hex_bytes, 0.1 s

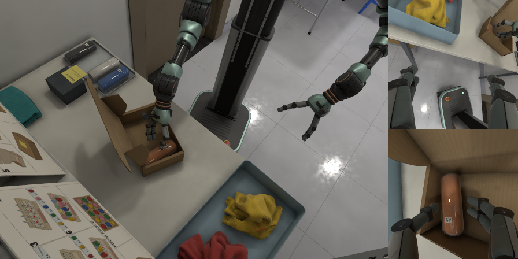R -24 1000 527, -10 83 -55, -58 40 71, 54, tips 0 -36 145, 12 34 146, -12 35 147. L 506 896 588, -60 75 -28, -73 -37 58, 126, tips 0 75 146, 12 -74 147, -12 -74 146. Base. Camera 1080, 11 86 51, 99 -12 0

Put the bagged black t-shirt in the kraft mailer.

8168767007BC8017FA91D800800800800800800800800800800800800800800800000800800800800800800800800800800800800
